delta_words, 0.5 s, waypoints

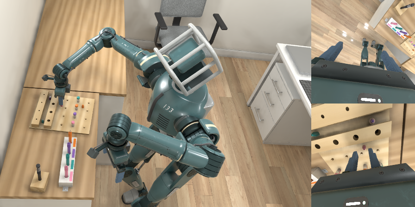R -247 1368 1218, 0 100 0, -1 0 100, 30. L 39 978 612, 0 100 0, -42 0 91, 110. Base. Camera 1428, 14 72 68, 98 -19 0

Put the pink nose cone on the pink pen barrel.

R left 1 down 7 away 4 tipaway 0 L right 0 B500500500
